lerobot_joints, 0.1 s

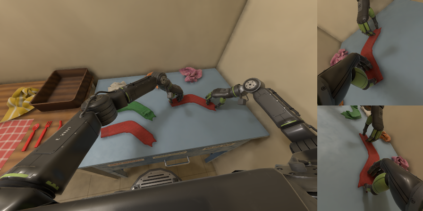R joints 20 61 -17 85 91 -67 -49, 467 -401 839, 0 2 -100, 66 75 2, 32, tips 15 23 125, 21 71 125, 4 70 126, -12 71 122, -28 73 109. L joints 71 -8 -83 46 89 -50 -32, 529 -181 839, 0 -1 -100, -20 98 -1, 32, tips 15 -23 124, 21 -70 126, 4 -70 126, -13 -71 122, -28 -73 109. Torso joints 412. Base. Head -8 52. Camera 97 -14 1374, 61 -8 -79, -14 -99 0
{"right_j1.pos": 20.0, "right_j2.pos": 60.9, "right_j3.pos": -16.6, "right_j4.pos": 85.4, "right_j5.pos": 90.7, "right_j6.pos": -67.2, "right_j7.pos": -49.3, "right_grip.pos": 34, "right_thumb_x.pos": 15.1, "right_thumb_y.pos": 23.2, "right_thumb_z.pos": 124.5, "right_index_x.pos": 21.1, "right_index_y.pos": 70.7, "right_index_z.pos": 125.0, "right_middle_x.pos": 4.1, "right_middle_y.pos": 70.4, "right_middle_z.pos": 125.7, "right_ring_x.pos": -12.5, "right_ring_y.pos": 70.7, "right_ring_z.pos": 121.7, "right_little_x.pos": -28.1, "right_little_y.pos": 73.1, "right_little_z.pos": 109.1, "left_j1.pos": 71.2, "left_j2.pos": -8.4, "left_j3.pos": -83.2, "left_j4.pos": 45.8, "left_j5.pos": 89.3, "left_j6.pos": -50.3, "left_j7.pos": -31.9, "left_grip.pos": 33, "left_thumb_x.pos": 14.7, "left_thumb_y.pos": -23.1, "left_thumb_z.pos": 124.4, "left_index_x.pos": 20.6, "left_index_y.pos": -70.2, "left_index_z.pos": 125.8, "left_middle_x.pos": 4.0, "left_middle_y.pos": -70.2, "left_middle_z.pos": 125.5, "left_ring_x.pos": -12.5, "left_ring_y.pos": -71.0, "left_ring_z.pos": 122.0, "left_little_x.pos": -27.8, "left_little_y.pos": -73.1, "left_little_z.pos": 109.2, "t1.pos": 412.1, "forward.pos": 0.0, "left.pos": 0.0, "turn_left.pos": 0.0, "pan.pos": -8.1, "tilt.pos": 52.1}

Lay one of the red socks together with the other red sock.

{"right_j1.pos": 19.8, "right_j2.pos": 60.7, "right_j3.pos": -16.7, "right_j4.pos": 85.3, "right_j5.pos": 90.6, "right_j6.pos": -66.9, "right_j7.pos": -49.5, "right_grip.pos": 34, "right_thumb_x.pos": 15.3, "right_thumb_y.pos": 23.1, "right_thumb_z.pos": 123.8, "right_index_x.pos": 21.1, "right_index_y.pos": 70.8, "right_index_z.pos": 125.0, "right_middle_x.pos": 4.1, "right_middle_y.pos": 70.4, "right_middle_z.pos": 125.8, "right_ring_x.pos": -12.5, "right_ring_y.pos": 70.7, "right_ring_z.pos": 121.7, "right_little_x.pos": -28.0, "right_little_y.pos": 73.0, "right_little_z.pos": 109.1, "left_j1.pos": 71.0, "left_j2.pos": -8.7, "left_j3.pos": -83.1, "left_j4.pos": 45.0, "left_j5.pos": 89.3, "left_j6.pos": -50.2, "left_j7.pos": -32.5, "left_grip.pos": 33, "left_thumb_x.pos": 14.7, "left_thumb_y.pos": -23.2, "left_thumb_z.pos": 124.7, "left_index_x.pos": 20.6, "left_index_y.pos": -70.3, "left_index_z.pos": 125.8, "left_middle_x.pos": 4.0, "left_middle_y.pos": -70.6, "left_middle_z.pos": 125.6, "left_ring_x.pos": -12.5, "left_ring_y.pos": -71.0, "left_ring_z.pos": 122.0, "left_little_x.pos": -27.7, "left_little_y.pos": -73.5, "left_little_z.pos": 109.2, "t1.pos": 412.1, "forward.pos": 0.1, "left.pos": 0.0, "turn_left.pos": 0.0, "pan.pos": -8.1, "tilt.pos": 52.1}
